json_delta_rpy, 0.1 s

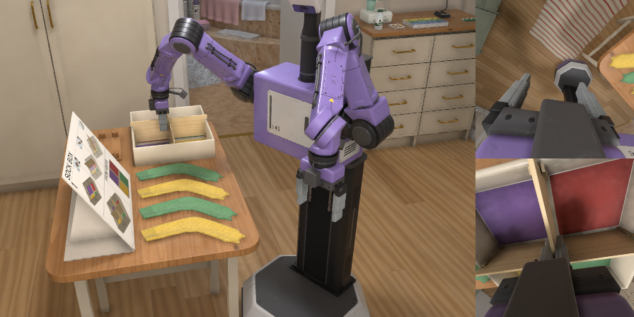R 208 -569 69, 0 0 -100, -54 -84 0, 9. L 412 325 220, 0 0 -100, 0 -100 0, 94. Base. Camera 1264 917 917, -61 -63 -48, -71 71 -1

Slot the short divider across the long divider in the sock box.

{"right": {"position": {"x": 0.0, "y": -0.1, "z": -3.1}, "grip": 0.00}}
